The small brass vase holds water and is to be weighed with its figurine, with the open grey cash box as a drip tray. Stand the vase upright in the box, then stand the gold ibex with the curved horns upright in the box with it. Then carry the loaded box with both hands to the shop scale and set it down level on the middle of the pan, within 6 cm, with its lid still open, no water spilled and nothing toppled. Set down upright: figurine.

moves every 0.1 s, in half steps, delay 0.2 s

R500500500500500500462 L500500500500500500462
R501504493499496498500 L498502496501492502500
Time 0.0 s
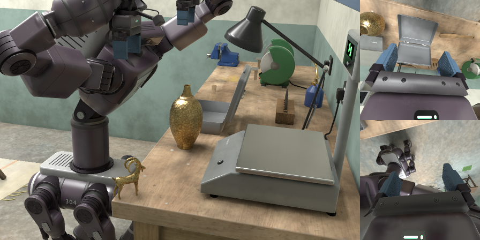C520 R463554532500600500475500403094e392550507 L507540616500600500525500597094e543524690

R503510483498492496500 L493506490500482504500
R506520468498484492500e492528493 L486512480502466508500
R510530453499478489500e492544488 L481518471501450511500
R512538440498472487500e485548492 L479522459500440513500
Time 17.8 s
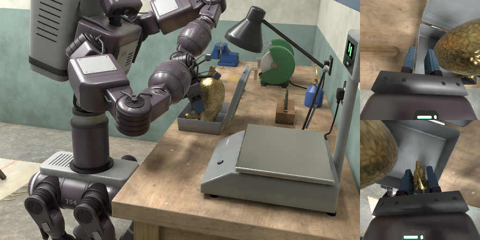C520 R522615593535594506517500402039e469594514 L535612640573561470475483405025e540526705

hold
hold
R500494500
R500474500
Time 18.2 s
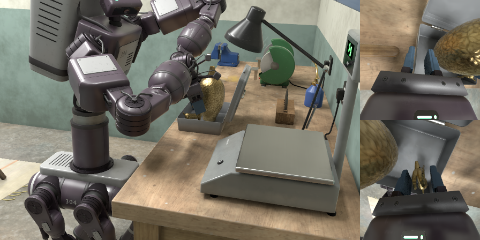C520 R522615593534594506517500402044e469594514 L535612640573561470475483405025e540526705

R500446500
R496414502500502500500
R501408497504508500481 L500500500
R522434478510516502500
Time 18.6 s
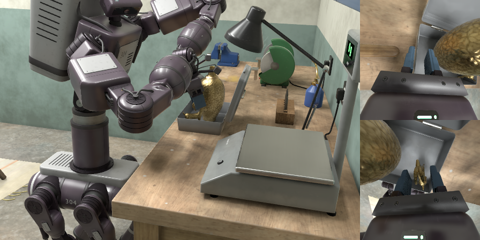C520 R521606593534594506517500401044e472589515 L535612640573561470475483405025e540526705

R545476455516528505500
R558510437526540507500 L501500497
R555534436530546505500
R541558448528542502500
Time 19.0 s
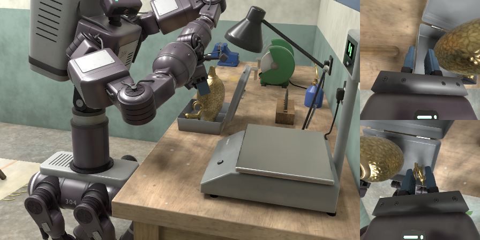C520 R530599584533594512495514401025e470586512 L535613640573561470475483405025e540526705

R525574465520532499500
R513576482513518498500
R505560493505508497500
R500532500
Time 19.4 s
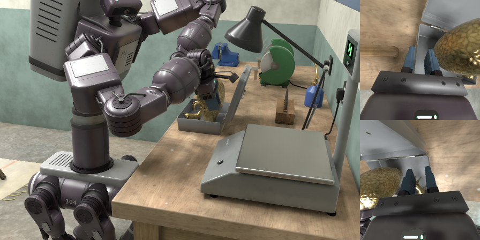C520 R535611578535592516476526406025e461595510 L535612640573561470475483405025e540526705

R498510501
hold
hold
R499512498 L504512496
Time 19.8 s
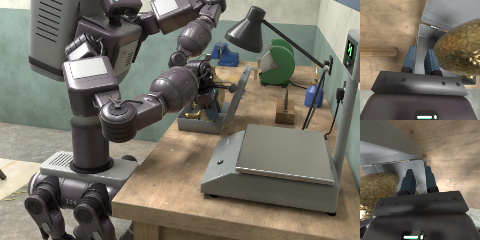C520 R535615578537592517476527407025e460597510 L535612640573561470475483405025e540526705

R498524496500502500500 L508526494e513536503
R497546495 L506546495e521566507
R501556497 L504558498e521570501
R500550500 L502550499e514552493
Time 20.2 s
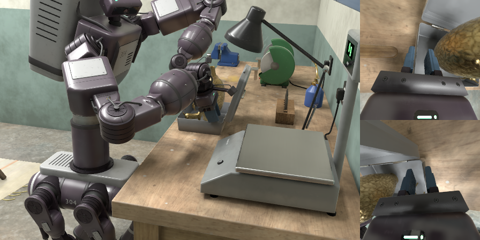C520 R535621577537592516475527407025e458599510 L536619639573561470475483405025e542532706

R500530500500500500500 L499530498e507528492
R499514498 L500516500e503514496
R502508499 Le503508496
R502504499
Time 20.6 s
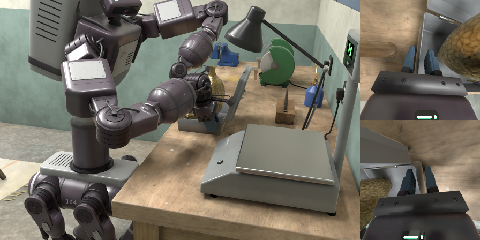C520 R534627577536592516475526407025e456602511 L535624639573561469475483405025e544539705

hold
R502500499500500500475 L506506499498500496475
hold
hold
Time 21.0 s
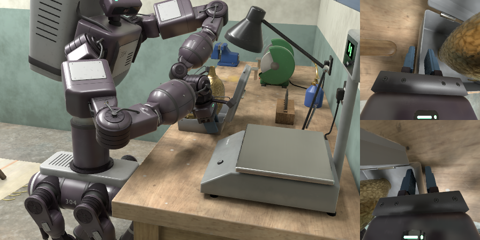C520 R534627577536592516475526407025e456603511 L535624639572562469474482405024e544539705

hold
L507504496500500496500
hold
hold
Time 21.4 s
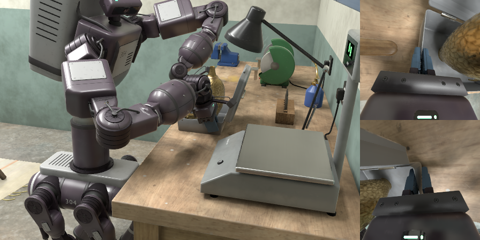C520 R535627577536592516475526407008e456603511 L535624639572562470474483405004e544539705

hold
hold
hold
R499492498504500498500 L504494498497500499500
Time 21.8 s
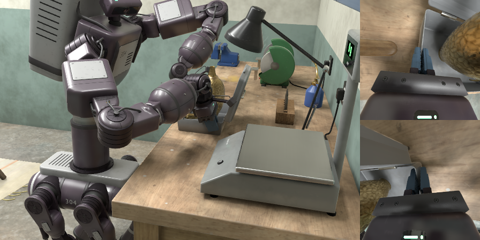C520 R535627577536592513475523406007e457602512 L535624639572563470474484405004e544539704

R499480498502500499500 L502480499
R500460500 L500460500498500501500e490464516
R499438503505500497500 L498440501496500500500e485448523
R497436504 L496440502e485452523
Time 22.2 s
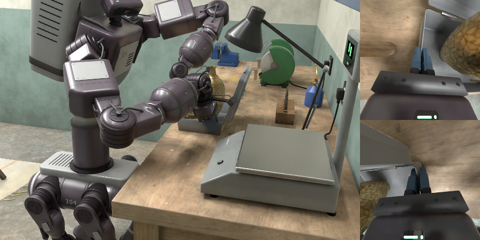C520 R535624577534593511474520406006e459601511 L536621639572564472474487404003e543536704

R498446501 L496454502e488470521
R500470500 L499476498e496488518
Le497498513
L495494503
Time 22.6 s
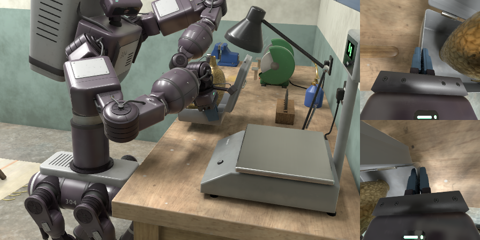C520 R535617577534593510474519405005e462597511 L536613639572563472474487404003e541529707

hold
hold
R494492492510502497500 L496496491494502501500
R481488480510504497500 L490492480494504501500
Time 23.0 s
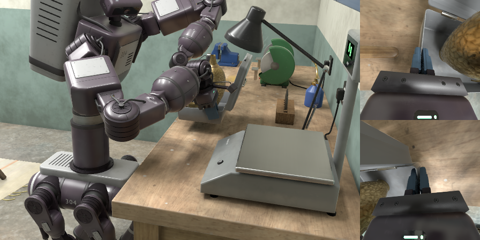C520 R534617577534593510474519405005e462596511 L535613639572563472474487404003e541529707

R464486464509510496500 L483490462494510501500e497500477
R450486449509514496500 L480490447493514499500e498500465
R435486434509520496500 L477490431493520499500e497500454
R424486424509522496500 L472488418492524502500e495500451
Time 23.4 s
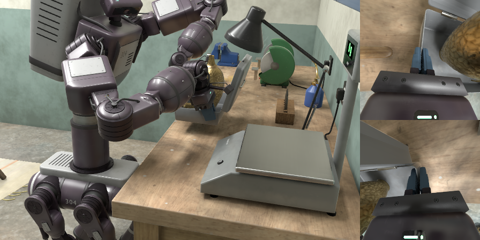C520 R528616571535593508468520407006e453594507 L533613632570563467468487406003e541528701

R418484421507526496500 L470486410492526502500e492498448
R416484421507526496500 L468484411492528502500e491498451
R418484431507526496500 L473486415492528502500e493502459
R423488440507526496500e381410481 L478490421492528502500e495504469
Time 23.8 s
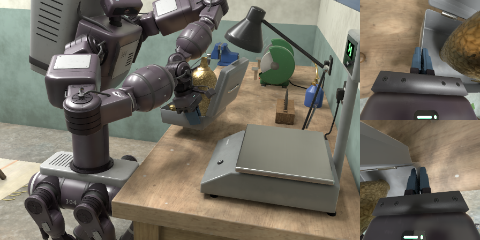C520 R513614555536593502453520414006e431584498 L528611615564563456453487413003e539527690

R435486450506524495500e397408491 L487488430492526502500e494502479
R446486460506520495500e416406502 L491484442492522502500e495500487
R457484468506516495500e433408505 L497484450492516502500e496500491
R468484467504512496500e439446508 L502484450492514502500e496502488
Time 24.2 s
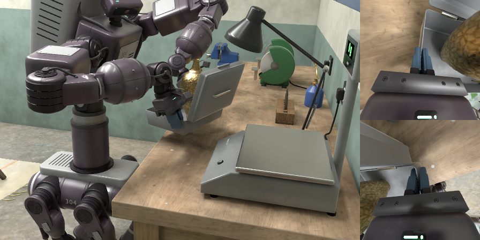C520 R499613543537593496437521425006e412568495 L525610599554564445437487424003e538526682

R480476452504506496500e435510508 L500476442e493498477
R490468431e433548509 L496466430e486494462
R500458411506496495500 L492456417494494501500e473486446
R507454402506490495500 L490452413492490502500e468484440
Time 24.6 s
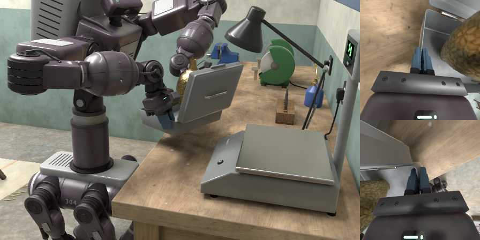C520 R495610532536593493434520428006e402563497 L524607587551564442433487427003e535525676

R516454407504488494500 L493452419492488502500e468484445
R518464419504488496500 L498460429492490502500e475496454
R517470440505492493500 L501468448492492502500e483498471
R512476461505494493500 L499474467e491502482
